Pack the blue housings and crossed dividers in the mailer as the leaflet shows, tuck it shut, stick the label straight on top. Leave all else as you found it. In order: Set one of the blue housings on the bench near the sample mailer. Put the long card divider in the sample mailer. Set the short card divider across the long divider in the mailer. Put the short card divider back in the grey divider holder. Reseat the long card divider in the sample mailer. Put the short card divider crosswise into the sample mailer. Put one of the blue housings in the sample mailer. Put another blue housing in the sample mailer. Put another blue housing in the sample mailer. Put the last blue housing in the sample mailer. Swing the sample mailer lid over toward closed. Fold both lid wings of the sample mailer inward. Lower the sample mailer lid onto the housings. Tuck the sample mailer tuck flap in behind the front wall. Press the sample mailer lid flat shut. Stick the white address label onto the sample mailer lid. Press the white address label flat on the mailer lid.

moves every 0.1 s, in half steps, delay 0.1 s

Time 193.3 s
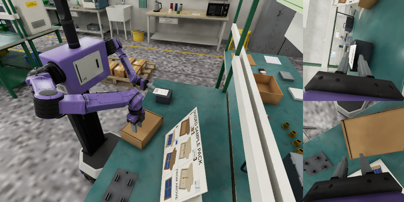C539 R479668400500600500554500584036e408590363 L506684515578513439487599504020e423624598

L505500496500498500500e521496502
Le543476507
Le568462509
Le585454506
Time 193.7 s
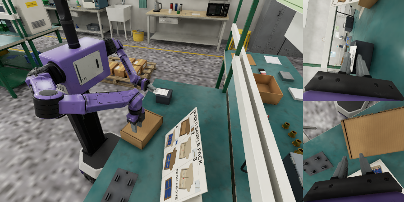C539 R479668400500600500554500584036e408590363 L507684514579513440487599504020e428622599

Le591452500
L500500500502500501480e585456494
Le562468493
L500500500
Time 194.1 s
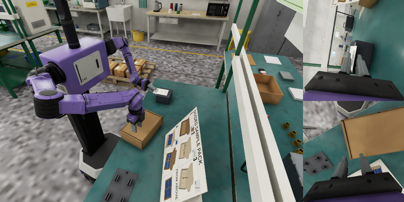C539 R479668400500600500554500584036e408590363 L508684514579513440487599504001e440615599

hold
L497500501
L492486502
L485470504501500503500
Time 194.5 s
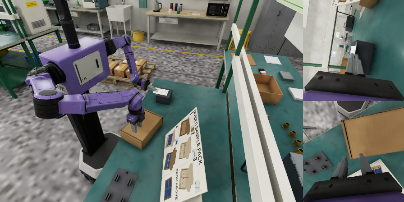C539 R479668400500600500554500584036e408591363 L508684514579512440488599504000e442614599

L477452506
L474442507
L476436501
L486438486501502498500
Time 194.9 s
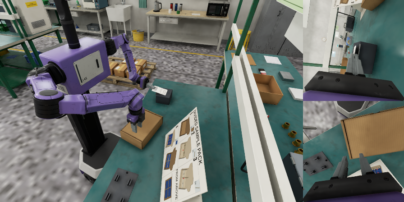C539 R479668400500600500554500584036e408591363 L504677515579514440486599504000e434610601

L499442458500504500500
L513448427500508500500
L524454391499510502500
L527458365499512502500
